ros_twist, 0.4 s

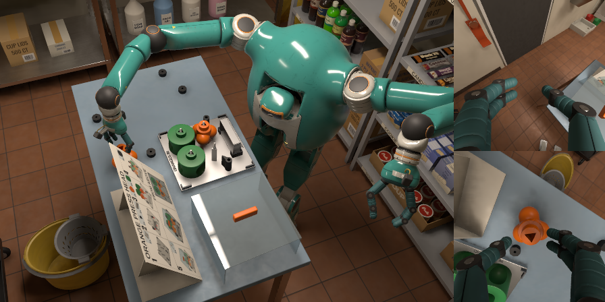R 560 -360 113, -1 0 -100, 3 -100 0, 56, tips 0 -38 145, 12 36 147, -12 36 147. L 424 503 379, 65 20 -74, 31 -95 1, 39, tips 0 29 146, 12 -27 147, -12 -27 147. Base. Camera 1134 508 1376, -50 -35 -79, -61 79 3

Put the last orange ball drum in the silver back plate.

right_twist: {linear: {x: -0.003, y: -0.003, z: -0.053}, angular: {x: 0.00, y: 0.00, z: 0.00}}
right_gripper: {position: 0.056}
right_thumb: {thumb_x: 0.000, thumb_y: 0.000, thumb_z: 0.000}
right_index: {index_x: 0.000, index_y: 0.000, index_z: 0.000}
right_middle: {middle_x: 0.000, middle_y: 0.000, middle_z: 0.000}
left_twist: {linear: {x: 0.000, y: 0.000, z: 0.000}, angular: {x: 0.00, y: 0.00, z: 0.00}}
left_gripper: {position: 0.040}
left_thumb: {thumb_x: 0.000, thumb_y: 0.000, thumb_z: 0.000}
left_index: {index_x: 0.000, index_y: 0.000, index_z: 0.000}
left_middle: {middle_x: 0.000, middle_y: 0.000, middle_z: 0.000}
cmd_vel: {linear: {x: 0.000, y: 0.000}, angular: {z: 0.000}}
